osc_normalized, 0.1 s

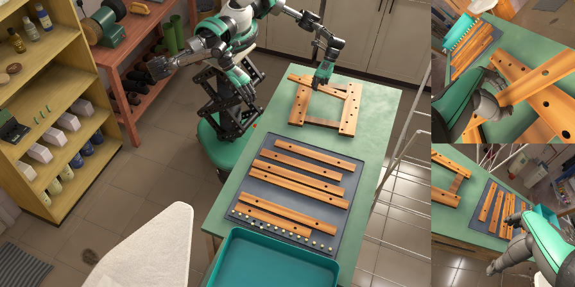R 346 -398 271, 0 0 -100, 100 0 0, 96, tips 15 -12 123, 21 106 124, 4 106 125, -13 107 122, -28 104 102. L 510 25 73, 0 0 -100, -4 100 0, 35, tips 16 -22 124, 24 -71 125, 7 -71 125, -10 -43 56, -22 -42 51. Base. Camera 1056 -1422 1449, -42 48 -77, 80 60 -6

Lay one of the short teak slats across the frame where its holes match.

[0.000, 0.000, 0.000, 0.000, 0.000, 0.000, -1.00, 0.000, 0.000, 0.000, 0.000, 0.000, 0.000, 0.000, 0.000, 0.000, 0.000, 0.000, 0.000, 0.000, 0.000, 0.000, 0.012, 0.043, 0.001, 0.001, 0.000, 0.028, 0.59, 0.000, 0.000, 0.000, 0.000, 0.000, 0.000, 0.000, 0.000, 0.000, 0.000, 0.000, 0.000, 0.000, 0.000, 0.000, 0.000, 0.000, 0.000]
